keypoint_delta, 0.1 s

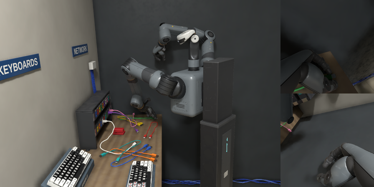R 146 214 1848, 40 74 54, -85 9 51, 9, tips 25 28 124, 25 64 124, 6 44 75, -13 40 67. L 73 660 1814, 53 84 -12, -14 -5 -99, 9, tips 26 -28 124, 25 -64 125, 6 -43 75, -13 -40 67. Base. Camera 674, -1 25 97, 100 5 0

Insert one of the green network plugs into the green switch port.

R500500500503500498496501503t500500500i501500500m500500500r500500500 L487500502500500495501501504t500501500i500500499m500500500r500500500 B500500500
